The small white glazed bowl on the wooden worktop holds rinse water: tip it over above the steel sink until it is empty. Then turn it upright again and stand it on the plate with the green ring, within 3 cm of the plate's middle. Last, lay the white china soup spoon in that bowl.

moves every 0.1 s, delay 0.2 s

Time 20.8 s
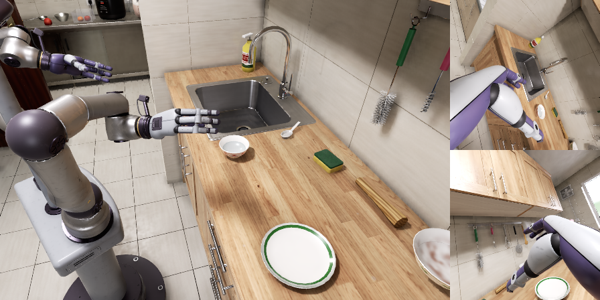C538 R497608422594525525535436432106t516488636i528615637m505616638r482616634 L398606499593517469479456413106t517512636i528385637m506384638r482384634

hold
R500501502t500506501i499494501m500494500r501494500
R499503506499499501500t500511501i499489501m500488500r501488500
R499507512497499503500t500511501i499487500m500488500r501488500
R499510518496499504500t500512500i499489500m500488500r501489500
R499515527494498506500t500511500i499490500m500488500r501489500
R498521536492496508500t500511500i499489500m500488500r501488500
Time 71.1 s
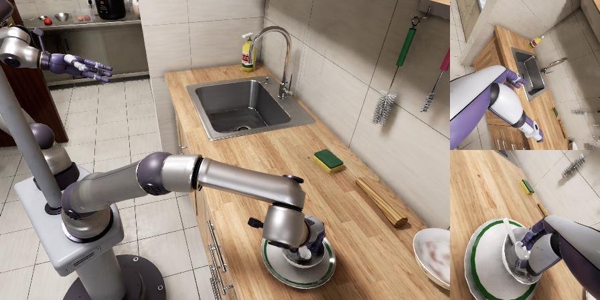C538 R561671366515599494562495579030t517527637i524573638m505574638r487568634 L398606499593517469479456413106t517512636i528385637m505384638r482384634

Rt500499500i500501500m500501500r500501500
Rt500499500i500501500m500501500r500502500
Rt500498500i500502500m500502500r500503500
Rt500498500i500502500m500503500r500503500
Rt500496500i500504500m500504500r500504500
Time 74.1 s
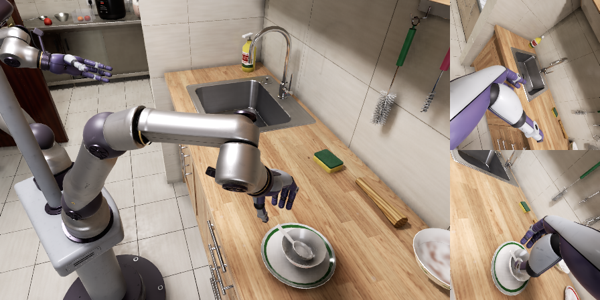C538 R538638372515599494562495579041t516523637i525580638m505580638r486581634 L398606499593517469479456413106t517512636i528385637m505384638r482384634

hold
hold
hold
hold
hold
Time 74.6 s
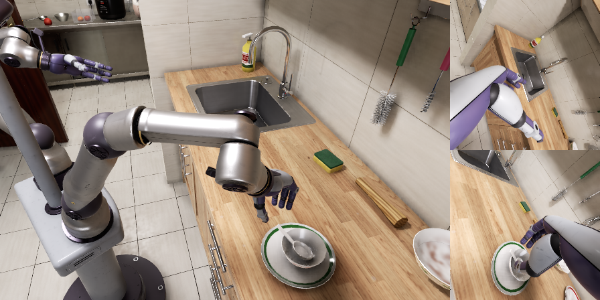C538 R538638372515599494562495579041t516523637i525580638m506580638r486581634 L398606499593517469479456413106t517512636i528385637m506384638r482384634

hold
hold
hold
hold
hold
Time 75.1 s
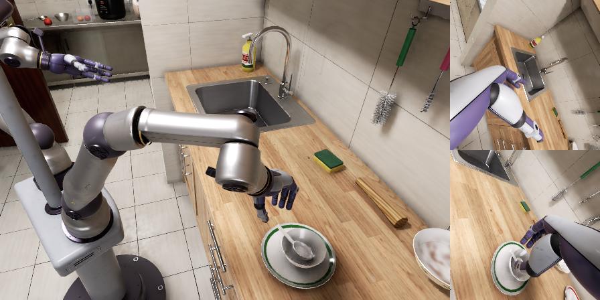C538 R538638372515599494562495579041t516523637i525580638m505580638r486581634 L398606499593517469479456413106t517512636i528385637m505384638r482384634

done
